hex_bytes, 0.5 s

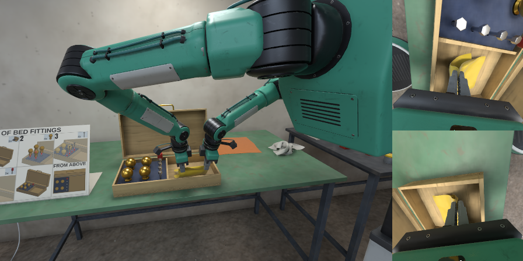R 38 424 795, -15 94 30, 14 32 -94, 4. L -69 423 776, 3 95 33, -20 -31 93, 3. Base. Camera 494, -1 30 95, 100 2 0

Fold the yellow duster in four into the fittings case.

7B758C6129B27FD7F6FE37C1A6D60E6467EF7FFF46800800800
